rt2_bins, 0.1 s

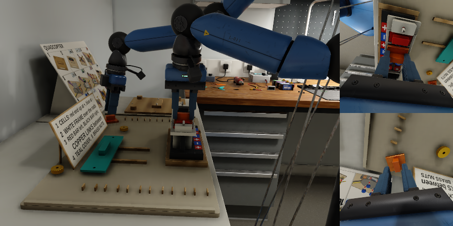R 653 -200 55, 15 8 -98, -50 87 0, 27. L 409 28 117, 0 -17 -99, 100 0 0, 31. Base. Camera 430 685 312, 2 -96 -29, -100 -3 3

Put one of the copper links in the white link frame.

0 128 129 123 128 128 128 183 128 128 125 128 128 128 255 128 128 128
